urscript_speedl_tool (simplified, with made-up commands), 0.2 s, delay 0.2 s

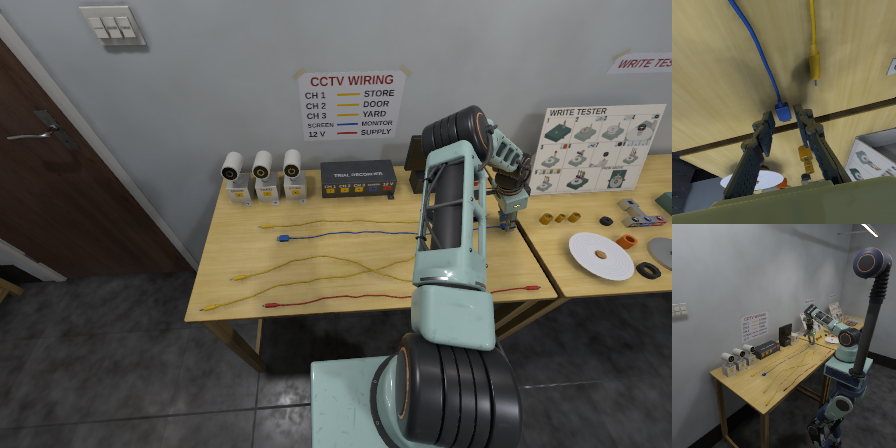R 568 707 567, 42 91 3, -7 -1 100, 33. Base. Camera 739, 0 79 62, 100 0 0

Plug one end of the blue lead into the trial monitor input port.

speedl(in_tool([0.004, 0.000, 0.005, 0.00, 0.00, 0.00]), a=5)
rq_move(194)
set_base([0.000, 0.000, 0.00])
